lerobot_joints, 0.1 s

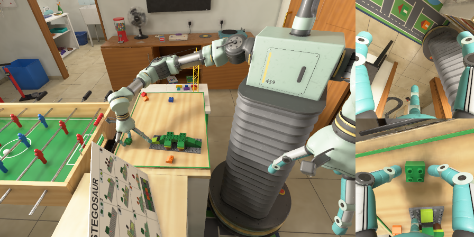R joints 48 67 -56 70 -132 97 -18, 437 -574 29, 0 0 -100, -98 20 0, 104, tips 0 -34 146, 29 17 147, -98 57 126. L joints 111 26 -98 81 -110 117 -74, 529 137 340, 0 0 -100, 0 -100 0, 142, tips 0 82 147, 71 -41 147, -71 -41 147. Torso joints 370. Base. Camera 862 31 708, -64 -45 -62, -54 84 -5
{"right_j1.pos": 47.9, "right_j2.pos": 66.8, "right_j3.pos": -55.7, "right_j4.pos": 70.2, "right_j5.pos": -132.1, "right_j6.pos": 96.5, "right_j7.pos": -17.7, "right_grip.pos": 73, "right_thumb_x.pos": 0.0, "right_thumb_y.pos": -33.6, "right_thumb_z.pos": 146.3, "right_index_x.pos": 29.2, "right_index_y.pos": 16.8, "right_index_z.pos": 146.6, "right_middle_x.pos": -97.7, "right_middle_y.pos": 56.6, "right_middle_z.pos": 126.4, "left_j1.pos": 111.5, "left_j2.pos": 25.7, "left_j3.pos": -97.7, "left_j4.pos": 80.9, "left_j5.pos": -110.1, "left_j6.pos": 116.9, "left_j7.pos": -74.3, "left_grip.pos": 100, "left_thumb_x.pos": 0.0, "left_thumb_y.pos": 82.0, "left_thumb_z.pos": 146.6, "left_index_x.pos": 71.1, "left_index_y.pos": -41.0, "left_index_z.pos": 146.5, "left_middle_x.pos": -71.1, "left_middle_y.pos": -41.0, "left_middle_z.pos": 146.5, "t1.pos": 370.4, "forward.pos": 0.0, "left.pos": 0.0, "turn_left.pos": 0.0}

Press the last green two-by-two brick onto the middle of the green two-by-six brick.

{"right_j1.pos": 47.9, "right_j2.pos": 66.8, "right_j3.pos": -55.7, "right_j4.pos": 70.3, "right_j5.pos": -132.1, "right_j6.pos": 96.5, "right_j7.pos": -17.7, "right_grip.pos": 65, "right_thumb_x.pos": 0.0, "right_thumb_y.pos": -24.6, "right_thumb_z.pos": 146.3, "right_index_x.pos": 21.2, "right_index_y.pos": 11.8, "right_index_z.pos": 146.6, "right_middle_x.pos": -97.2, "right_middle_y.pos": 56.7, "right_middle_z.pos": 126.8, "left_j1.pos": 111.5, "left_j2.pos": 25.7, "left_j3.pos": -97.7, "left_j4.pos": 80.9, "left_j5.pos": -110.1, "left_j6.pos": 116.9, "left_j7.pos": -74.3, "left_grip.pos": 100, "left_thumb_x.pos": 0.0, "left_thumb_y.pos": 82.0, "left_thumb_z.pos": 146.6, "left_index_x.pos": 71.1, "left_index_y.pos": -41.0, "left_index_z.pos": 146.5, "left_middle_x.pos": -71.1, "left_middle_y.pos": -41.0, "left_middle_z.pos": 146.5, "t1.pos": 370.4, "forward.pos": -0.1, "left.pos": 0.1, "turn_left.pos": 0.0}
